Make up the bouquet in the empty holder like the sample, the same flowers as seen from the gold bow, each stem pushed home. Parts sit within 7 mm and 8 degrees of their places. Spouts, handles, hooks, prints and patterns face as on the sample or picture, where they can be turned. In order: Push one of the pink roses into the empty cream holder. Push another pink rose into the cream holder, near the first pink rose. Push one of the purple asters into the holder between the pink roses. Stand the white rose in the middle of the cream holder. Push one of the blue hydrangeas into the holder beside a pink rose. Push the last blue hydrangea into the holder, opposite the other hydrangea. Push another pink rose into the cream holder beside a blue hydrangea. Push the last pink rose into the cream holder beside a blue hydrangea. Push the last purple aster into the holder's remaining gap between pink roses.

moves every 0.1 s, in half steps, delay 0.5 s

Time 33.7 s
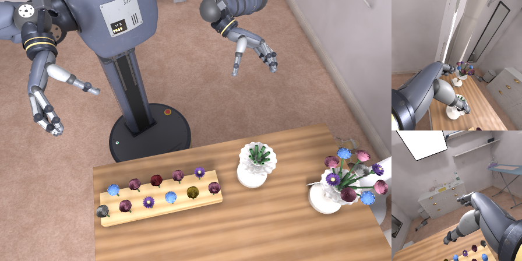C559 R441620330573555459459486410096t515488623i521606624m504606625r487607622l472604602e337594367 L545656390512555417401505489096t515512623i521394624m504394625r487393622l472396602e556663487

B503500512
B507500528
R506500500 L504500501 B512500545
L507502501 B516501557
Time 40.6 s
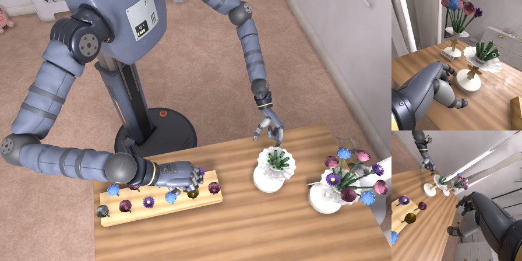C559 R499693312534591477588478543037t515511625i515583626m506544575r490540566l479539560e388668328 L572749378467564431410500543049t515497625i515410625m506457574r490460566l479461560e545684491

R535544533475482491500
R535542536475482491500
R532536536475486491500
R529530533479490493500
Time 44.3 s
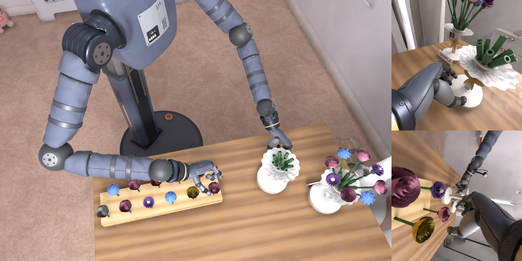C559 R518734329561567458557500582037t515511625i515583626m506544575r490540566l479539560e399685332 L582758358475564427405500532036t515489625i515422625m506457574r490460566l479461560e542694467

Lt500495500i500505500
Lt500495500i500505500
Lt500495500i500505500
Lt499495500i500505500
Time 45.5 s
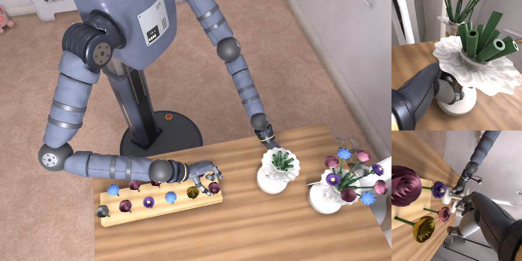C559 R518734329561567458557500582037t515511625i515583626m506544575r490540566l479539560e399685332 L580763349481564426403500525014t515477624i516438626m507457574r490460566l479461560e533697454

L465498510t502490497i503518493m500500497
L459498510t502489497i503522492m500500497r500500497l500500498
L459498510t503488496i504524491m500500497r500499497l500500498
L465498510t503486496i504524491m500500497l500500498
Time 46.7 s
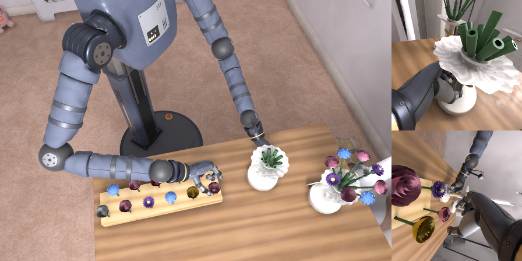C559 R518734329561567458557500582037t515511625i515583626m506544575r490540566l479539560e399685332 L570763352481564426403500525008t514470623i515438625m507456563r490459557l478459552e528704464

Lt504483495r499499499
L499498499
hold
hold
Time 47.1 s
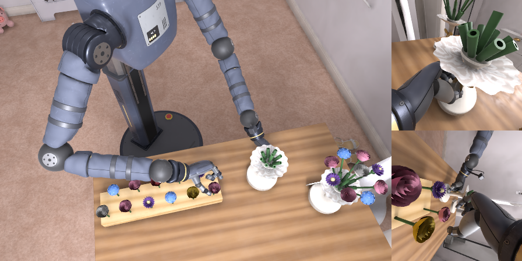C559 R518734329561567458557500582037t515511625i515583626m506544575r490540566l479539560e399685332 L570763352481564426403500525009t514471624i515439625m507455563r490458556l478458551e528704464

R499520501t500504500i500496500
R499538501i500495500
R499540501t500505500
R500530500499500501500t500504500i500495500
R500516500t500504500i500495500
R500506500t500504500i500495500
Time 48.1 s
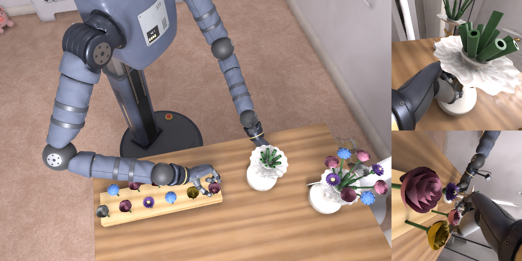C559 R518742329561567457557500582027t515517625i515575626m506544575r490540566l479539560e401688334 L569763352481564426403500525009t514471624i516439625m507455563r490457556l478458551e528704464

R500434500t501510498i501491498r500500497e490484490
R501414501m500500497l500500497
R504404504494502503500i501490498m500500497r500500497
R513402510490502507500t500509498m500500497r500500497l501500497
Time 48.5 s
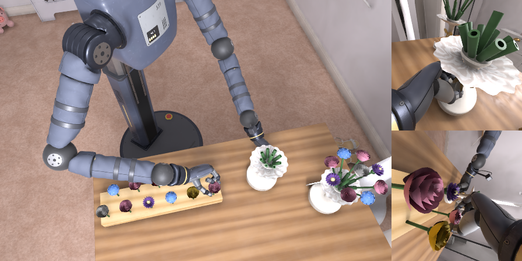C559 R518741329561567457557500582023t515519625i515572626m506544574r490540566l479539560e400687334 L569763352481564426403500525009t514471624i516439625m507455563r490457556l478458551e528704464

R524404519487502507500m500500497r500500497
R537408529487504507500
R552420539487504507500t500508499m500500497r500500497l500500498
R562432546487502507500
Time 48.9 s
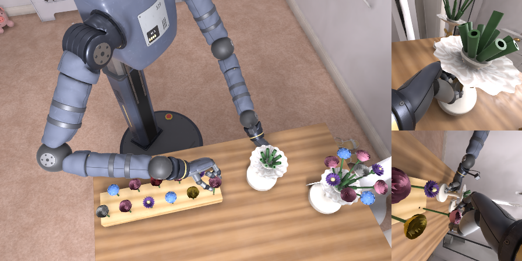C559 R518723329560567456558502582021t515521624i515571625m507544570r490540563l479539556e399683331 L569763352481564426403500525009t514471624i516439625m507455563r490457556l478458551e528704464

R569448553489502508500m500500497r499501498l500501498e627532509
R576458557487502510500e634526519
R579470560486502508500
R580478561487502507500t500509498i501491498m500501498r500501499l500501499
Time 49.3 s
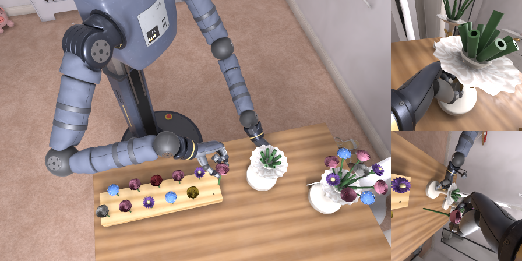C559 R526704335555566448559513580020t515522624i515570625m507544567r491540559l479539554e412686328 L569763352481564426403500525009t514471624i516439625m507455563r490457556l478458551e528704464

R582484563487502507500
R582488563487502507500
R583494564487502507500t500508499r500502499l500501499
R584496563487502507500
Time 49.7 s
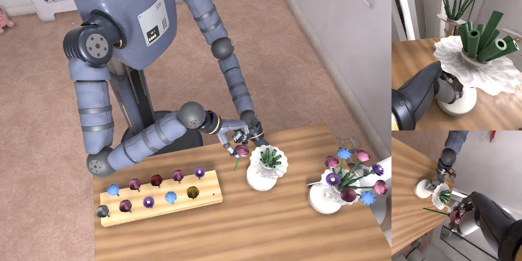C559 R542694346550563441559525577019t515522624i515570625m507544564r490540557l479540552e440691331 L569763352481564426403500525009t514471624i516439625m507455563r490457556l478458551e528704463

R583498561487502507500
R582506560487502507500
R575518550489502508500
R561526539490500507500
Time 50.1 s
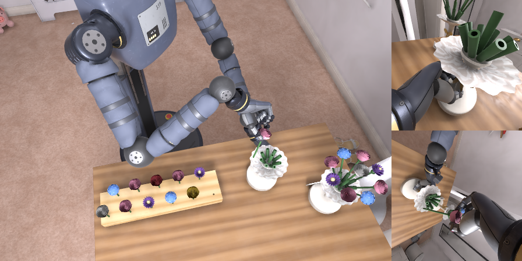C559 R561692360545560434559536573019t515523624i515570625m507545563r490542556l478541551e466688341 L569763352481564426403500525009t514471624i516439625m507455563r490457556l478458551e528704463

R532534516494500503500
R507536496497500500500
R496524490
hold
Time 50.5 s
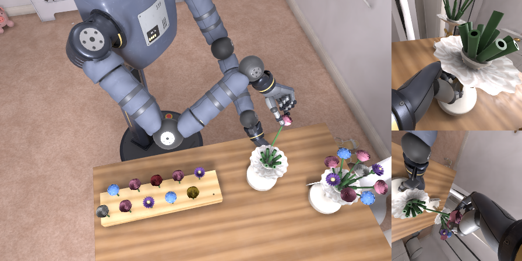C559 R578693372539556427558547567019t515523624i515570625m507545562r490543556l478542551e485682354 L569763352481564426403500525009t514471624i516439625m507455563r490457556l478458551e527704463

hold
hold
hold
R494502497
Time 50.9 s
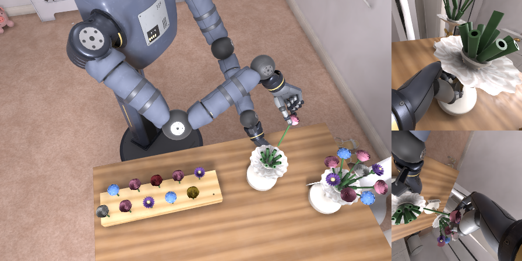C559 R582699373538554425557550565019t515523624i515570625m507545562r490543556l478542551e487682357 L569763352481564426403500525009t514471624i516439625m507455563r490457556l478458551e528704464

R492504494
R493506496
R496508496
R496510496
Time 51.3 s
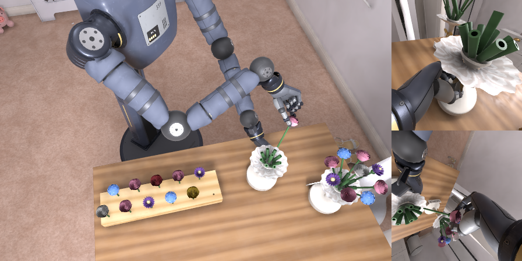C559 R582699373539554425557550565019t515523624i515570625m507545562r490543556l478542551e487682357 L569763352481564426403500525009t514471624i516439625m507455563r490457556l478458551e528704463

R496508496
R497504497
hold
hold
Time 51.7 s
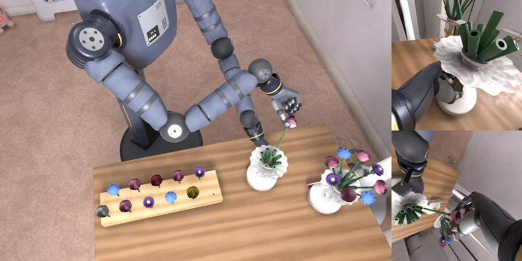C559 R581701372539554425557550566019t515523624i515570625m507545562r490543556l478542551e485683356 L569763352481564426403500525009t514471624i516439625m507455563r490457556l478458551e528704463

R499504499499500501500t500513497i502485497m500500501l500500501
R497508497t501518495i503481495
R494514494499500501500t501519495i503481495
R493520490t501519495i503480494
R493522487m500500499l501500500
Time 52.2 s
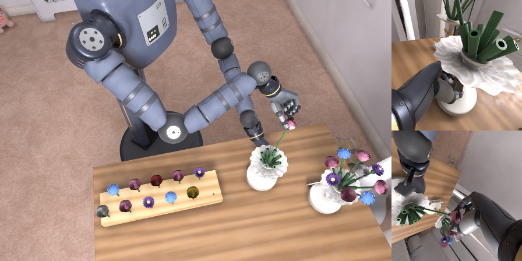C559 R581702372539554425557550566019t515523624i515570625m507545562r490543556l478542551e485684356 L569763352481564426403500525009t514471624i516439625m507455563r490457556l478458551e528704463

R492526486t503518496
R490528484
R490526484
R493520487
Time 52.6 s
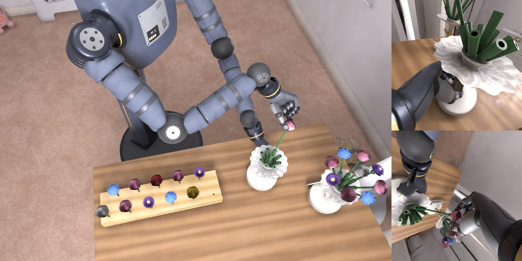C559 R580704371539553425556551565017t513525624i515568625m507545563r490543556l478542551e484685355 L569763352481564426403500525009t514471624i516439625m507455563r490457556l478458551e527704463

R494516491
hold
hold
R497506494
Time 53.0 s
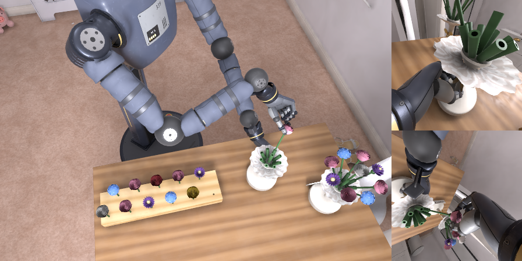C559 R579708369539553425557551565016t513525624i515568625m507545562r490543556l478542551e481686354 L569763352481564426403500525009t514471624i516439625m507455563r490457556l478458551e527704463

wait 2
R497502497t502509498i502490498
R499498499t499500500i500499500
R499498499t500498500i500501500
R500496500t500498500i500502500
R503484506t500497500i500503500
R506470514t500493500i500507500m500499503r500499502l500499501
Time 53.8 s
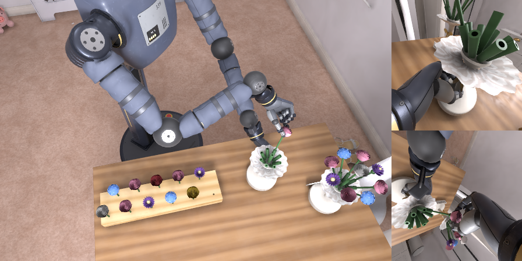C559 R579709368539553425556551565016t513525624i515568625m507545562r490543556l478542551e480687354 L569763352481564426403500525009t514471624i516439625m507455563r490457556l478458551e527704463

R497452520501500499500t501488500i500513500m500499507r500497503l500498505
R479446518506502497500t502491500i501510500m500498507r500498506l500499503
R445466498509504494500i501504500m500500506r500499504l501498503
R414492478510504493500m500500505l501498503
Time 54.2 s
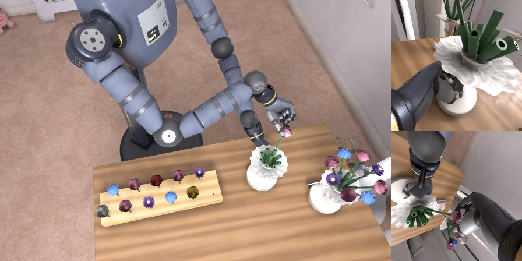C559 R579709368538554425556551565021t513522624i514571625m507545562r490543556l478542551e481686354 L569763352481564426403500525009t514471624i516440625m507455563r490457556l478458551e528704464

R400508470513504493500r500500502
R400514467513504493500l500500502
R401518465511506492500r500500502
R401522465511506492500r500500502l500500501e389530467
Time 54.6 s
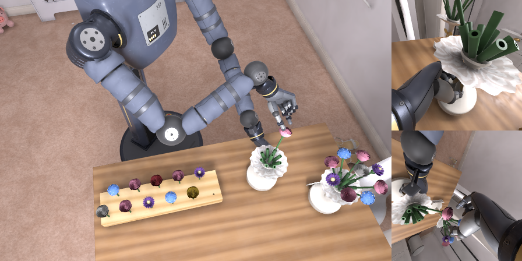C559 R576699372539555426558548566036t514512624i515583625m507543569r490540561l478540555e480686352 L569763352481564426403500525009t514471624i516440625m507455563r490457556l478458551e528704463

R401524465513504493500m500500501r500500502l500500502
R404524465513504493500
R406524464511506492500
R406528464511506492500
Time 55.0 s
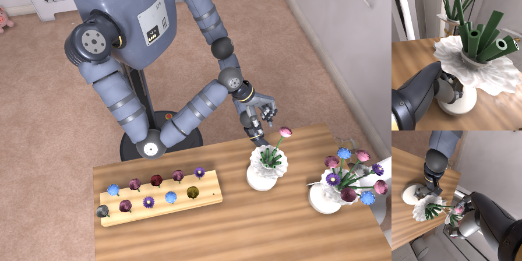C559 R555701365540559430562538568037t515511624i515583625m507543573r490540563l479539558e459694342 L569763352481564426403500525009t514471624i516440625m507455563r490457556l478458551e528704463

R406532467511504492500r500500501
R406532467511504494500
R407536465511504494500
R411540467511506492500
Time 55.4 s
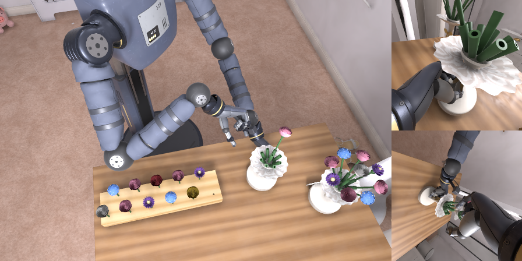C559 R534706357542563435567528569037t515511624i515583625m507543574r490540565l478539560e432696335 L569763352481564426403500525009t514471624i516440625m507455563r490457556l478458551e528704464

R413544468511506492500
R415548471511504492500
R422554475510502493500
R434556481510502493500
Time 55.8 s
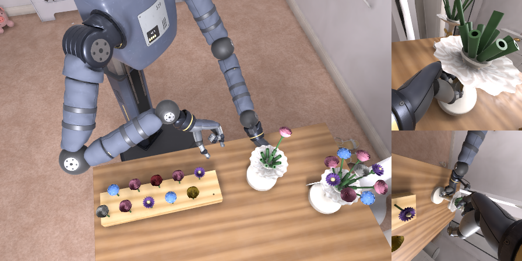C559 R513713350543567439570517569037t515511624i515583625m507543574r490540566l478539560e401684330 L569763352481564426403500525009t514471624i516440625m507455563r490457556l478458551e528704464

R452550485509504494500
R466540491506504497500
R483522497
hold
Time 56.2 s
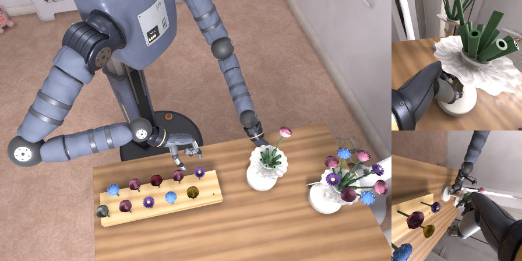C559 R494723343546569444574507567037t515511624i515583625m507543574r490540566l478539560e381665331 L569763352481564426403500525009t514471624i516440625m507455563r490457556l478458551e528704464

hold
hold
hold
R500522500t500505500i500496500
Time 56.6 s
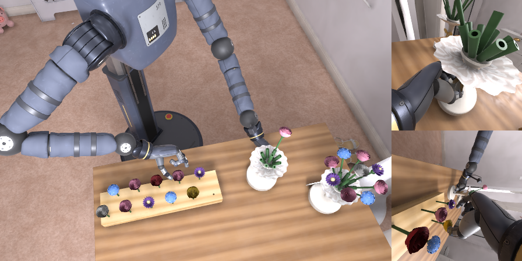C559 R485733340547570447575500566037t515511624i515583625m507543574r490540566l478539560e374664336 L569763352481564426403500525009t514471624i516440625m507455563r490457556l478458551e528704464

R501542501i500495500
R501542501t500505500i500495500
R500530503t500504500i500495500
R499516501i500495500
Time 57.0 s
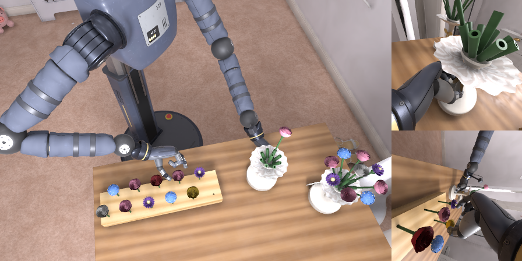C559 R485733340547570446575500566037t515511624i515583625m507543574r490540566l478539560e374664336 L569763352481564426403500525009t514471624i516440625m507455563r490457556l478458551e528704464

Rt500503500i500495500
Rt500503500i500495500
R500496500t500504500i500495500
R500480500t500502500i500498500
